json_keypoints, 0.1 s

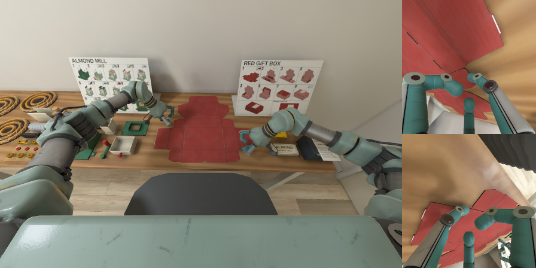R 424 -212 26, 0 44 -90, -5 90 44, 15, tips 0 -8 151, 17 9 109, -16 9 109. L 591 170 27, -1 -44 -90, 8 89 -44, 13, tips 0 5 150, 16 -9 109, -17 -9 109. Base. Head 0 55. Camera 99 -1 617, 57 0 -82, 0 -100 0
{"right": {"points": [423.9, -264.8, 134.0, 424.6, -227.9, 18.5, 422.8, -196.6, 33.8], "thumb": [0.0, -8.5, 150.8], "index": [16.8, 9.5, 108.7], "middle": [-16.3, 9.2, 108.7]}, "left": {"points": [592.2, 223.1, 134.6, 591.9, 185.0, 19.6, 589.2, 155.6, 34.0], "thumb": [0.0, 5.3, 149.5], "index": [16.3, -9.5, 108.6], "middle": [-16.7, -9.2, 108.5]}, "base": [0.0, 0.0, 0.000], "head": [-0.002, 0.961]}

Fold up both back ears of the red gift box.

{"right": {"points": [471.4, -270.8, 143.6, 472.1, -230.5, 29.4, 470.3, -201.6, 44.2], "thumb": [0.0, -3.1, 148.2], "index": [16.8, 9.6, 108.9], "middle": [-16.3, 9.4, 109.2]}, "left": {"points": [593.3, 231.7, 146.9, 593.4, 188.2, 34.1, 590.8, 161.3, 48.6], "thumb": [0.0, 1.2, 146.9], "index": [16.4, -9.7, 108.8], "middle": [-16.8, -9.2, 108.4]}, "base": [0.0, 0.1, 0.000]}
